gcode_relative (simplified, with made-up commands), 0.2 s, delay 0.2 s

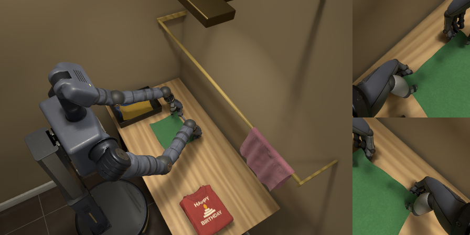R 626 -79 831, -23 12 -97, 97 1 -23, 18, tips 15 30 124, 21 63 125, 4 64 125, -12 64 122, -27 66 109. L 649 109 831, -25 -5 -97, -92 31 22, 19, tips 15 -30 124, 21 -63 126, 4 -64 125, -13 -64 121, -28 -66 109. Base. Camera -45 -696 2248, 39 44 -81, 79 -61 4

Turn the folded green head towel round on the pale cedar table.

T1 G91 G1 X6.7 Y-0.5 Z0.8 A0.1 B-3.0 C-0.4 S31.5
T1 M100 (thumb) 0.0 -2.6 0.2
T1 M100 (index) 0.0 2.4 0.0
T1 M100 (middle) 0.0 2.4 -0.1
T1 M100 (ring) 0.0 2.6 0.0
T1 M100 (little) 0.0 2.4 0.0
T2 G91 G1 X6.4 Y-1.8 Z0.6 A-0.9 B-2.8 C0.4 S30.8
T2 M100 (thumb) 0.0 2.6 -0.3
T2 M100 (index) 0.0 -2.5 -0.1
T2 M100 (middle) 0.0 -2.5 0.0
T2 M100 (ring) 0.0 -2.6 0.0
T2 M100 (little) 0.0 -2.5 0.0
